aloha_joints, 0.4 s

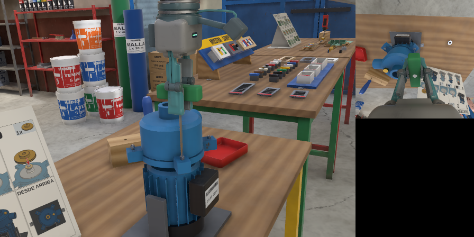R joints -17 103 150 150 0 -101 14, 764 222 303, 3 1 -100, -6 100 1, 20. Torso joints 613. Base. Camera 490 680 451, 50 -81 -31, -86 -51 -5
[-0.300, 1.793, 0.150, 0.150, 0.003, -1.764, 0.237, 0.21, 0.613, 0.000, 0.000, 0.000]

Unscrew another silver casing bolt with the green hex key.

[-0.291, 1.790, 0.152, 0.152, 0.027, -1.782, -0.871, 0.11, 0.613, 0.000, 0.000, 0.000]
